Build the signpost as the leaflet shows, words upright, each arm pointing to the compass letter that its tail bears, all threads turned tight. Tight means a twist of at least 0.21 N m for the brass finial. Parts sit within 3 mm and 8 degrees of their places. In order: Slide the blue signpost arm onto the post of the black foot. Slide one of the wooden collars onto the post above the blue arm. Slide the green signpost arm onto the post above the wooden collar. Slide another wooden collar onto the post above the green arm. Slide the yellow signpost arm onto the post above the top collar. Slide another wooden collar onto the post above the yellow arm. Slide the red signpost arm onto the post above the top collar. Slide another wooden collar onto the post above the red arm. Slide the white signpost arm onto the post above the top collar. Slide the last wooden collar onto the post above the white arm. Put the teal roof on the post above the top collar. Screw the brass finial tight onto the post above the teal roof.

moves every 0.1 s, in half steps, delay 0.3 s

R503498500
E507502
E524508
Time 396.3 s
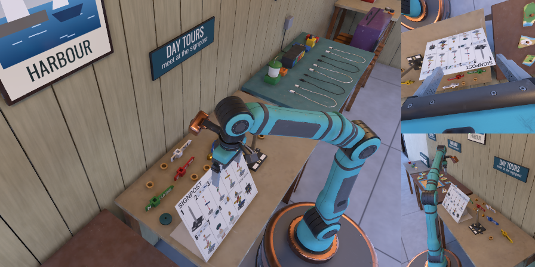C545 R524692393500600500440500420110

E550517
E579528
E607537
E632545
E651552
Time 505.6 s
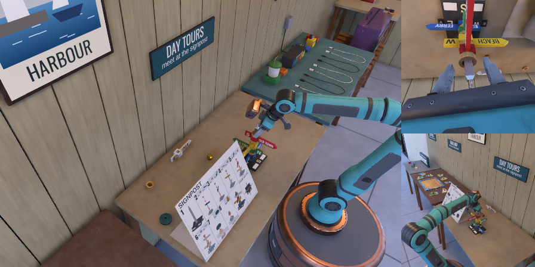C545 R572754508463592514465500406060

R418490513501506501500
R397514510502506504500
R380534503502508504500
R373546500502508504500
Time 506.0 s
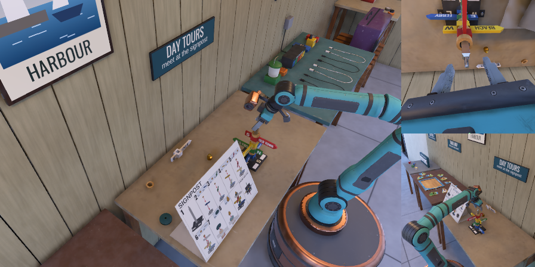C545 R566745509463592515463500407060

R368552497502508504500
R369556495502508504500
R370558494502508504500
R372562494502508504500
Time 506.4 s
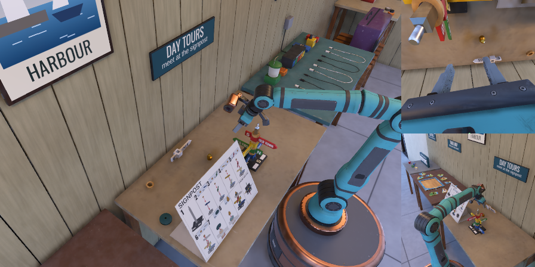C545 R544752510462591518458501409060

R371562493503508505500
R374564491502508507500
R376566489502508507500
R379570493501508506500
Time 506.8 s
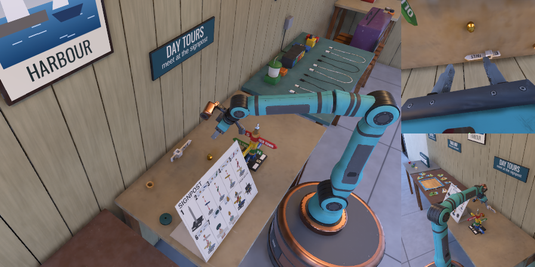C545 R519763509462590521453501412060

R385574492502506504500
R396578494502506504500
R420576497502506504500
R443572503
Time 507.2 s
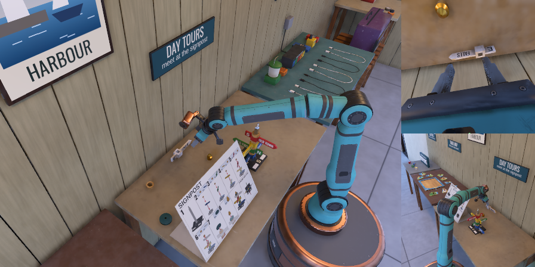C545 R496776508460589524448500414060

R468556507
R485542507
R495520504
R502508501
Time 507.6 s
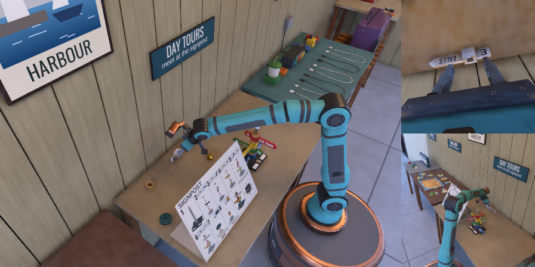C545 R481791507460588526446501416060

hold
hold
hold
hold
